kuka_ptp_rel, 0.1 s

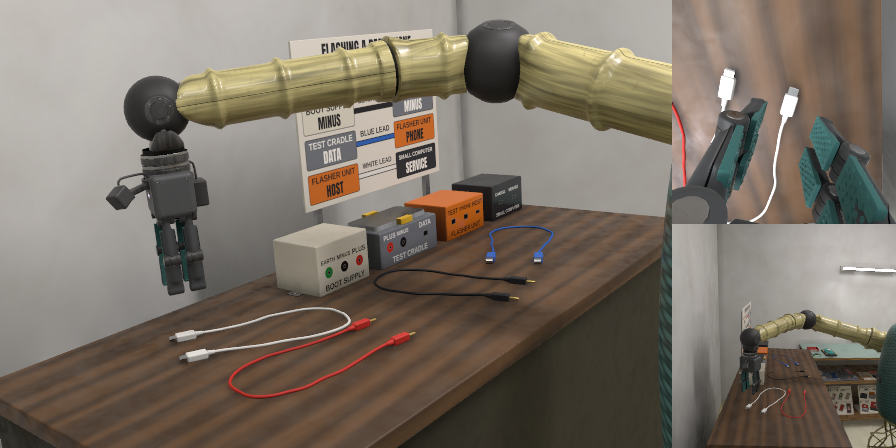R joints 104 5 80 71 -73 -87 -5, 815 180 97, -1 -1 -100, 93 -36 -1, 42. Torso joints 624. Base. Camera -106 685 400, 74 -63 -24, -67 -74 -8

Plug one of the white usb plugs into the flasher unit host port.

PTP_REL {A1 -0.27, A2 -0.22, A3 -0.39, A4 -0.47, A5 -0.06, A6 0.40, A7 -0.32}
